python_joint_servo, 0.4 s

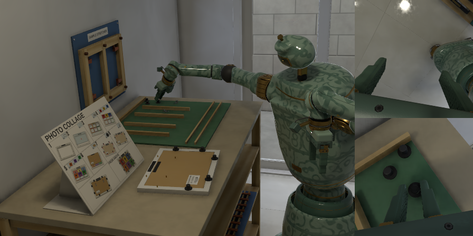R joints 116 96 -92 65 -137 79 15, 408 -837 40, 23 -52 -82, -91 -42 1, 21. L joints 153 79 -108 124 -119 137 -29, 401 362 131, 1 0 -100, -42 -91 0, 86. Torso joints 161. Base. Camera 1357 1347 791, -41 -84 -35, -89 45 -6
right.servo_j([2.027, 1.668, -1.606, 1.130, -2.386, 1.381, 0.255])
right.gripper.move(0.021)
left.servo_j([2.674, 1.385, -1.877, 2.169, -2.086, 2.389, -0.514])
left.gripper.move(0.086)
torso.move(0.161)
base.move(0.000, 0.000, 0.000)

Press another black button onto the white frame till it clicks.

right.servo_j([2.004, 1.664, -1.639, 1.118, -2.342, 1.318, 0.289])
left.servo_j([2.673, 1.383, -1.877, 2.168, -2.085, 2.388, -0.513])
